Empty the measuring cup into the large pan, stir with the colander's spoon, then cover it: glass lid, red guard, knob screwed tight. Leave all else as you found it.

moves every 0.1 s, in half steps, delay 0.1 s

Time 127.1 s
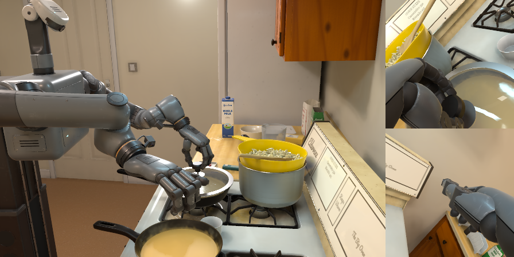C516 R492584399531591472568458440000t566595579i527581604m506585610r484579605e379527396 L500613527500600500405500533032t516477623i526429624m506429624r486457556e436590614

L497500500502416499500
L496500498503436500500
L499498498503464500500
L500496500t503480495
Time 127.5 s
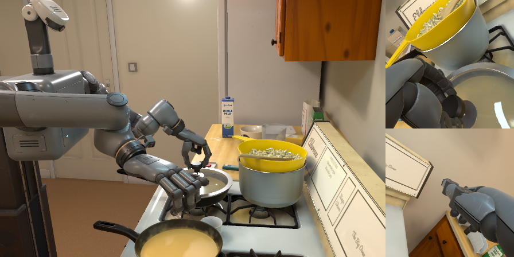C516 R492584399531591472568458440000t566595579i527581604m506585610r484579605e379527396 L499612527501600500403501477032t517477624i526429624m506429624r486457556e439597600

L500492503
L500490503i499510498
L498490501m500508498
L499494498
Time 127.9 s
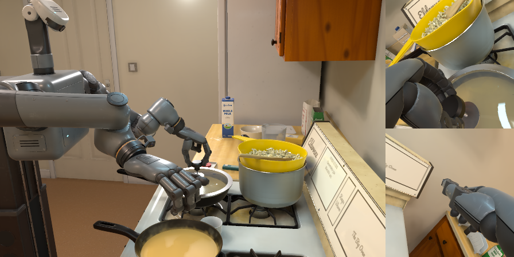C516 R492584399532591472568458440000t566595579i527581604m506585610r484579605e379527396 L500611528501600501403502475032t517477624i526429624m506429624r486457556e440597598

hold
hold
hold
hold
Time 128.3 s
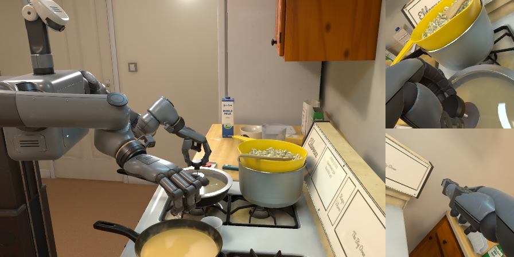C516 R492584399531591472568458440000t566595579i527581604m506585610r484579605e379527396 L500610527501600501403502475032t517477624i526428624m506429624r486457556e441596598

hold
hold
hold
hold
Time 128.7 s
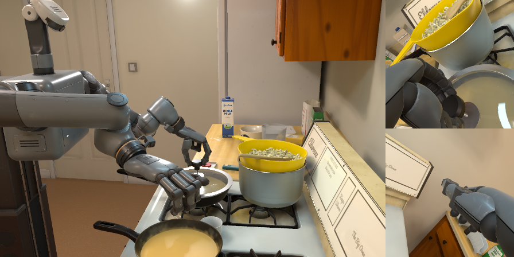C516 R492584399531591472568458440000t566595579i527581604m506585610r484579605e379527396 L500610527501600501403502475032t517477624i526428624m506429624r486457556e441596598

hold
hold
hold
hold
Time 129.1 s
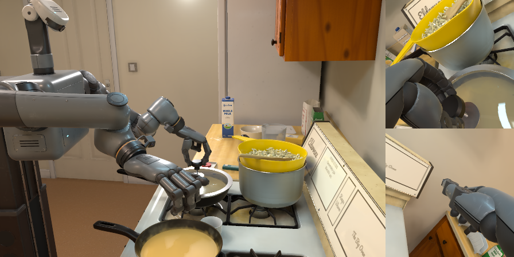C516 R492584399531591472568458440000t566595579i527581604m506585610r484579605e379527396 L500610527501600501403502475032t517477624i526428624m506429624r486457556e441596598

hold
L500492500
L500484503
L503478516
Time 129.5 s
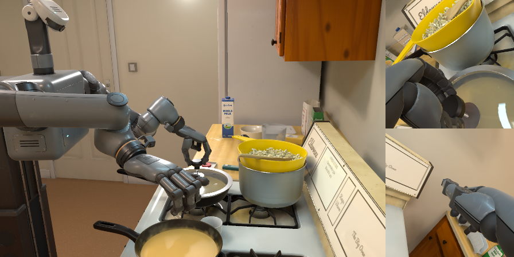C516 R492584399531591472568458440000t566595579i527581604m506585610r484579605e379527396 L500609527501600501403501475032t517477624i526428624m506429624r486457556e441596598

L506476532
L510484555498502501500
L516494579498504501500t501480495e473490560
L518504601498504501500e458488576
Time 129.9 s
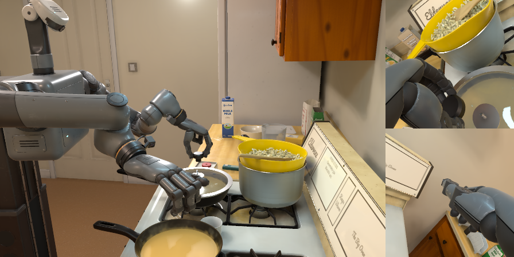C516 R492584399532591473568458440000t566595579i527581604m506585610r484579605e379527396 L502605536501600500403501476032t517477624i526428624m506429624r486457556e440595602

L520514612498504501500
L519524613500504500500
L515530609
L508540601
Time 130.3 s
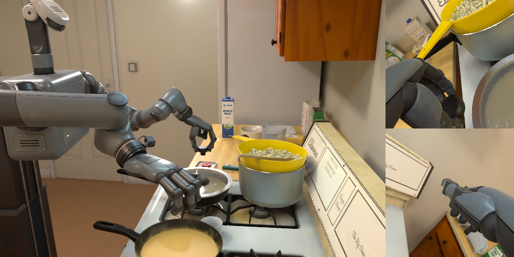C516 R492584399532591472568458440000t566595579i527581604m506585610r484579605e379527396 L506609561500600500402500479032t516477623i526428624m506429624r486457556e428593619

L503550595
L498558589501498502500e436490542
L494562585500496500500
L493564583
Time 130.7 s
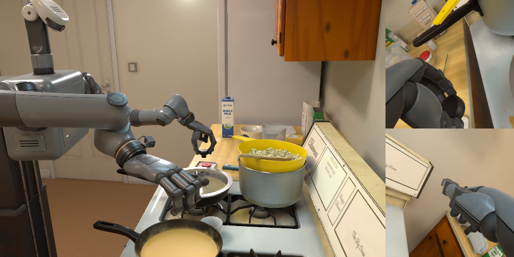C516 R492584399531591472568458440000t566595579i527581604m506585610r484579605e379527396 L506621581499600500402499479032t516477623i526428624m506429624r486457556e414591629

L493564577500496500500
L494560563
L495554549502496499500
L496548530
